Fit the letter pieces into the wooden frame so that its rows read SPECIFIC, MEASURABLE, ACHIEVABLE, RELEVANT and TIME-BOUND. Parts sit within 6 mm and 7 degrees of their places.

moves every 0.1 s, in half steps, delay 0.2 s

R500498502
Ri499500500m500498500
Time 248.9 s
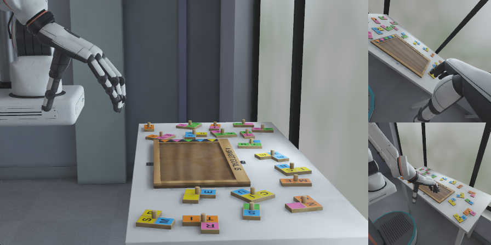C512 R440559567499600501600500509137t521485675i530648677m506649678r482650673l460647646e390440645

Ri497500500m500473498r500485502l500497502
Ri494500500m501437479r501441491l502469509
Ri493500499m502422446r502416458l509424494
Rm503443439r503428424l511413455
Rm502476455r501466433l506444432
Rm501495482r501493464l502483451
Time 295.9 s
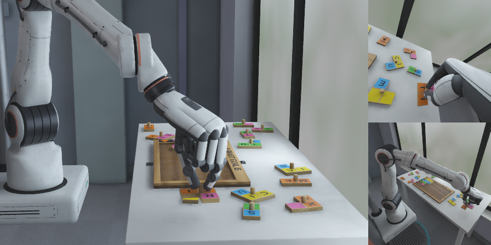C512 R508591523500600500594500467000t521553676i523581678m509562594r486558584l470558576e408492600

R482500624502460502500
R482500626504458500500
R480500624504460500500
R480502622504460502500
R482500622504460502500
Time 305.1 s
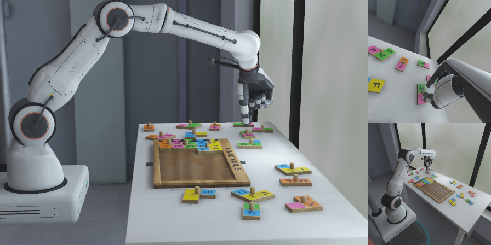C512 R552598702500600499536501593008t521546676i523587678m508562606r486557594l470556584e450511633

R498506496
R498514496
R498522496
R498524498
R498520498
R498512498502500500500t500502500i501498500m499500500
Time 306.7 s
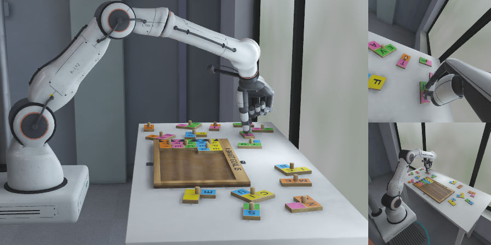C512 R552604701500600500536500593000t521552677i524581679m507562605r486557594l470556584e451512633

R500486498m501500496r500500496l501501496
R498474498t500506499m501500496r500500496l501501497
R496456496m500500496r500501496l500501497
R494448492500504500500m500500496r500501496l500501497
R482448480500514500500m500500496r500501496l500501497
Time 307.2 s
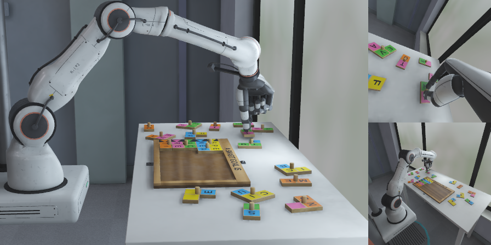C512 R552602701499600500536500593000t521552676i523580678m509563599r486557587l470557578e451512633

R468460466500526500500m500500496r500501497
R452474448500540500500
R440490434500550500500m500501498r499502498l500501499
R436498430498554500500
R436498430498554500500
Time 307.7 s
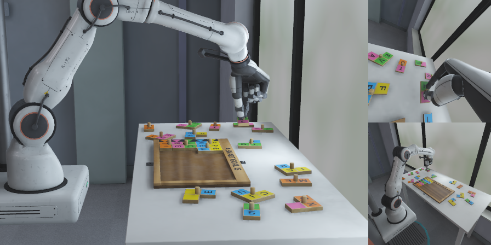C512 R546591694499600500554500584000t521552677i523580678m509563593r486558583l470558575e438502628

R440498434498552500500
R444498438498548500500
R446500440496546502500
R448500442496544502500
R448500442496544502500
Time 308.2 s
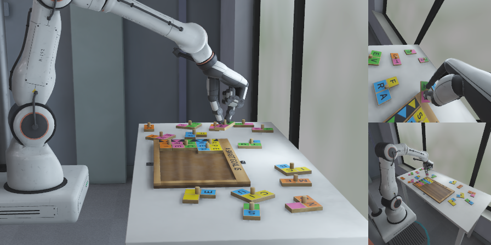C512 R529591676500600502588499548000t521552677i523580678m509564592r485560581l469559574e412492619

R444500440496548502500
R442500436496550502500
R438500430496554502500
R434500424496560502500
R438506430496556502500
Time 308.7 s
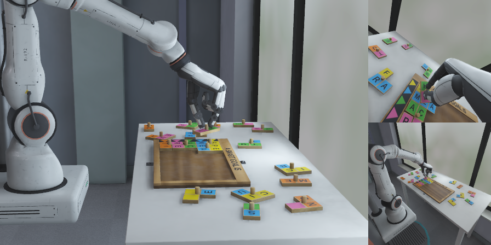C512 R514591660500600501600500506000t521552677i523580678m509564592r485560581l469559574e393490611

R450514440496546502500
R468520460496530502500
R482522478496518502500t500506498
R492522492
R498520498
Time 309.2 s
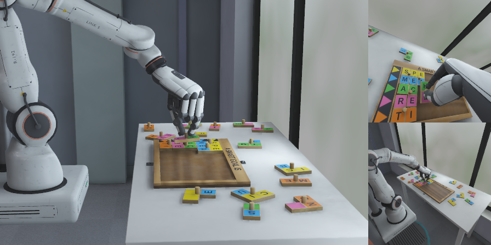C512 R500594644501600501593499462000t521552677i523580678m509564592r485560581l469559574e382492605

R500514500498500502500
R500508500
hold
R500500498
hold
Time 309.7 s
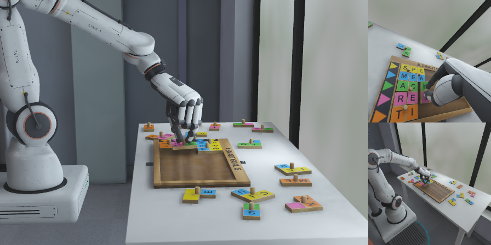C512 R499598643500600499591500459000t520552676i523580678m509564592r485560581l469559574e384491606

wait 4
R500500500
hold
R500500500
hold
hold
R500500498502500502500
R502500500508502506500
R504502500510504506500
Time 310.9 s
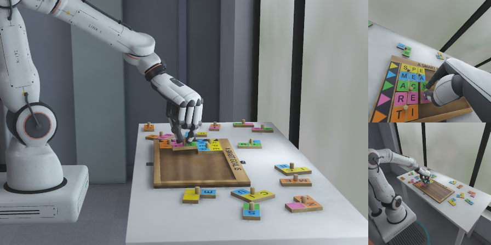C512 R499599643500600499591500459000t520552676i523580678m509564592r485560581l469559574e384491606

R502502500506504504500
R500504500
R500506500
R500508498t499506498
R502506500
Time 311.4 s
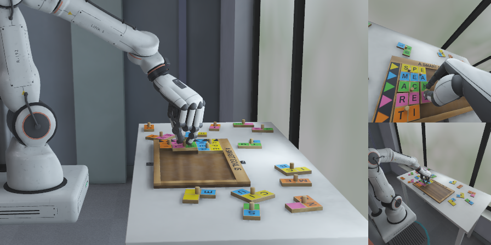C512 R499600643496600504590505457000t520552676i523580678m509564592r485560581l469559574e385491607

R502502502
R500502502
R500504500
R500504500
R500504500
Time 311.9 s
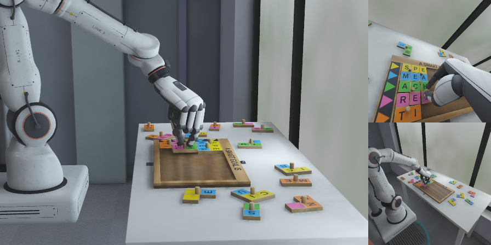C512 R500601644496600504590505457000t519552676i523580678m509564592r485560581l469559574e387491608

R500504500
hold
R500500498
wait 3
R500500500502502498500
R500498500502504498500
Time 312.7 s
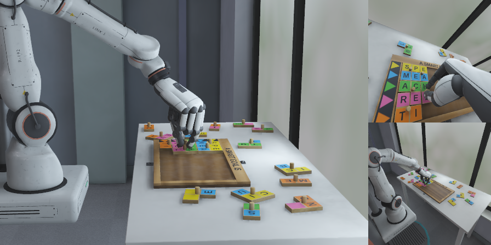C512 R500602644496600504590505457000t519552676i523580678m509564592r485560581l469559574e387491608

R500498500500506498500
R500500500500506500500t502506499
R500500500
hold
hold
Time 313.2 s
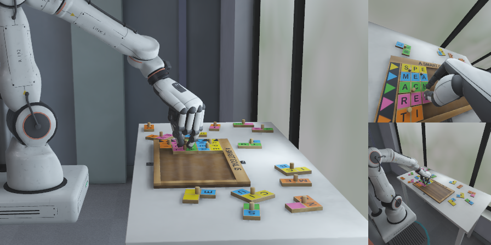C512 R500602644497600505588505453000t519552676i523580678m509564592r485560581l469559574e388491608

Rt501504499i501497499
Rt500501500i500499500
Rt500499500i500501500
Rt500498500i500501500
Rt500498500i500502500
Rt500497500i499503500
Rt501495500i499505500m500500503r500499502l500499502
Rt501496500m500498506l501498505
Rm500499505r500498509l500499505
Rt501500500i499502500m500497507l501498507
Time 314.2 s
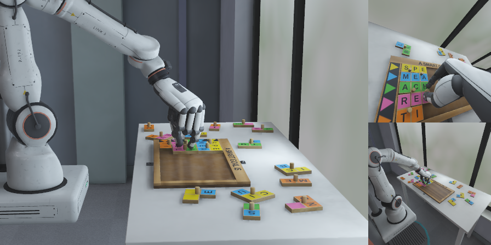C512 R500602644497600505588505453006t520547677i523584678m509564593r486559582l469558575e388491608

R500496498t501500500m500498506r500499506
R500488498r500500503l501498504
R500476500m499500503r500500503l501500502
R500466498m499501502l501500502
R502462494m499501502
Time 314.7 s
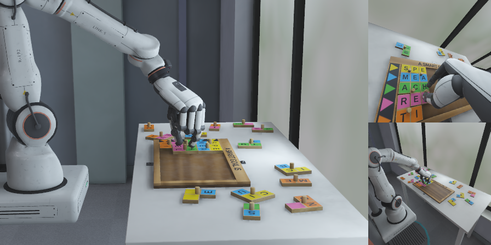C512 R500600644497600505588505453007t521546677i522587678m509560603r486557592l469555583e387491608

R514464484m500501502r500500501
R530470470498498500500
R552484448m500501501
R572494430498496498500i501500500
R582500418498496498500
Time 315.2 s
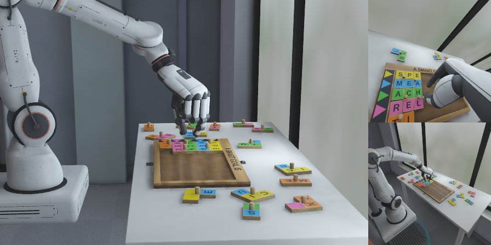C512 R505592639497600505589505454008t521546677i522587678m509561605r486557594l470556585e385491607

R590498410498496498500m499500500
R592498408496496496500
R594498404496496496500i499500500m501500500
R592498408496496496500m501500500
R594498406496496494500m499500500
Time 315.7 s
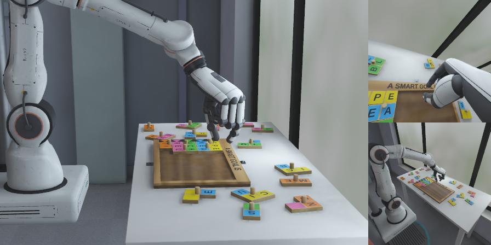C512 R528592617496600503591505458008t521546677i523587678m508562605r486557594l470556585e399490613

R594498406496496494500m499500500
R592498406496496496500
R590502408496496496500
R584508418
R568516432498498494500
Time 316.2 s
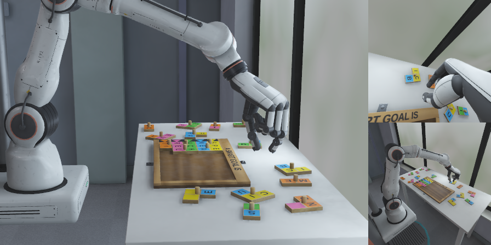C512 R554592591497600502593503462008t521546677i522587678m508562605r486557594l470556585e422494610

R552520448i501500500
R530520468498498496500
R514518486m499500500
R504512496
R500506500
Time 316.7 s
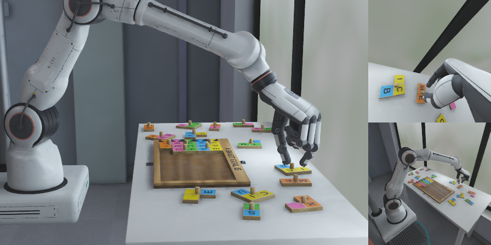C512 R568596577498600501593502464008t521546677i523587678m508562606r486557594l470556585e438501604

hold
hold
hold
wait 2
R498498502m499500500
hold
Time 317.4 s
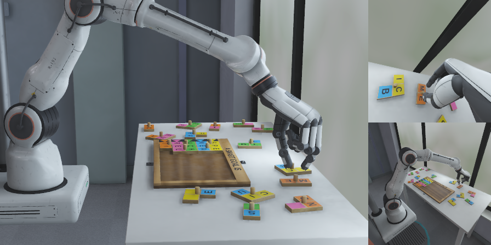C512 R569598577499600500593501464008t521546677i523587678m508562606r486557594l470556585e439502604

hold
R496506500i500501500m499500500
R496514500
R498522500i501501500m499500500
R498524500i501501500
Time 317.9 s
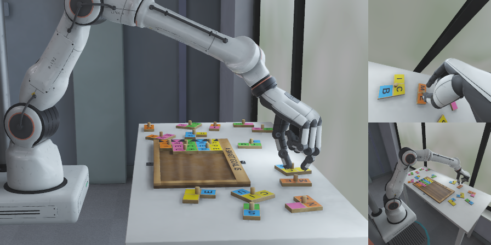C512 R568599577499600500593501464008t521546677i524586678m507562606r486557594l470556585e439502604

R498520500i501501500m499499500
R498512500t500503500i500499500
R498506500t500506500i500498501
Ri500498501m499500499
Rt500505500i501497500
